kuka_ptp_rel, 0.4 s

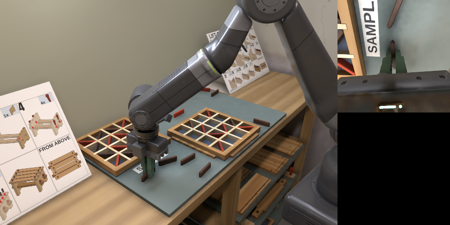R joints -47 48 81 1 52 123, 471 352 28, -1 0 -100, -97 -24 1, 7. Torso joints 487. Base. Camera -85 767 575, 66 -59 -46, -67 -74 -1

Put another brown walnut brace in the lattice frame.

PTP_REL {A1 1.82, A2 -5.15, A3 1.01, A4 -0.24, A5 3.91, A6 -4.06}
GRIP(0.0)
